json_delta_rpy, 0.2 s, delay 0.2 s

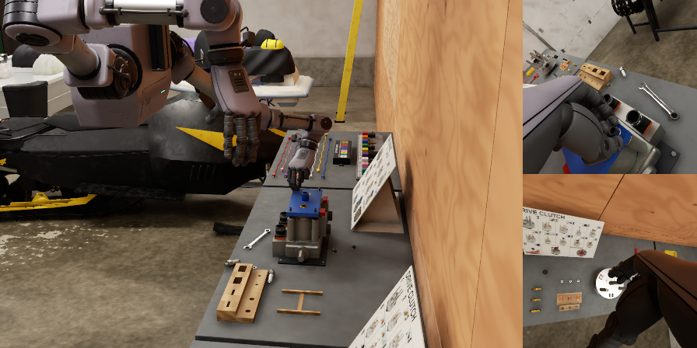R 377 -456 1452, -40 23 -89, 71 -54 -46, 96, tips 15 -12 123, 26 105 124, 5 106 125, -16 106 122, -40 102 103. L 403 518 991, 0 0 -100, 41 91 0, 13, tips 16 -31 123, 22 -61 125, 5 -58 125, -12 -43 56, -28 -40 51. Base. Camera 605 -1488 1753, -15 93 -33, 99 15 -2

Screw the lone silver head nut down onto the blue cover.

{"left": {"position": {"x": -0.3, "y": 0.2, "z": 0.4}, "rotation": {"roll": 0.1, "pitch": -0.2, "yaw": 23.6}, "grip": 0.16, "thumb": {"thumb_x": -1.0, "thumb_y": 0.7, "thumb_z": 0.0}, "middle": {"middle_x": 0.0, "middle_y": -1.9, "middle_z": 0.0}, "ring": {"ring_x": 0.0, "ring_y": 1.0, "ring_z": 2.6}, "little": {"little_x": 0.0, "little_y": 0.5, "little_z": 1.5}}}
